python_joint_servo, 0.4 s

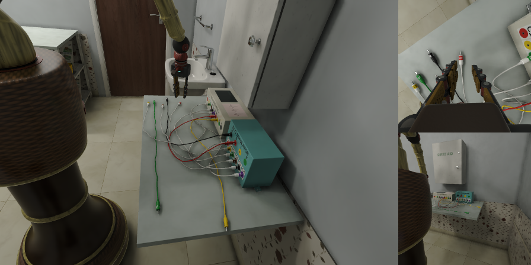R joints -12 49 31 69 9 24 -38, 695 160 83, 10 9 -99, 67 -74 0, 34. Torso joints 381. Base. Camera 207 -769 604, 46 66 -60, 86 -50 11
arm.servo_j([-0.208, 0.856, 0.539, 1.209, 0.163, 0.415, -0.669])
arm.gripper.move(0.034)
torso.move(0.381)
base.move(0.000, 0.000, 0.000)

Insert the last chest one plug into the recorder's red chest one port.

arm.servo_j([-0.230, 0.871, 0.539, 1.188, 0.190, 0.416, -0.719])
